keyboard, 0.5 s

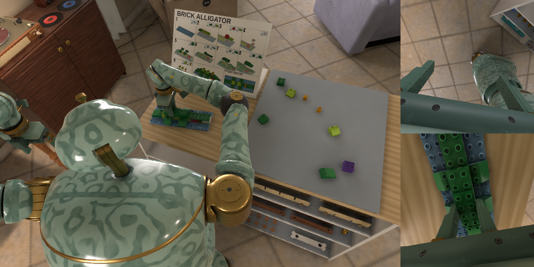R -203 808 681, 1 100 0, -23 1 -97, 30. L -579 661 428, 0 100 0, 100 0 -5, 110. Base. Camera 857, -9 82 56, 99 11 0

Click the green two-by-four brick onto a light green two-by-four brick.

R> f13 s1 x30
